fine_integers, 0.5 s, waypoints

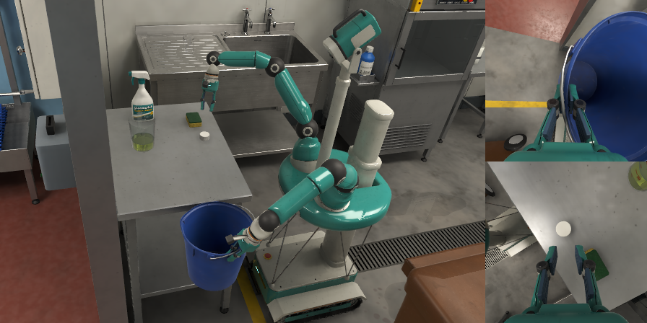R 511 -399 1025, 18 31 -93, 87 -49 0, 32. L 618 398 878, 44 -21 -87, 7 -96 26, 7. Camera 1022 1399 2126, -30 -74 -60, -95 31 9
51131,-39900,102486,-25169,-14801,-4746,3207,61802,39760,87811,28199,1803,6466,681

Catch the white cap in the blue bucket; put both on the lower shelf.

51153,-39975,97945,-25173,-14805,-4754,3208,61745,39757,83452,28080,1845,6458,491
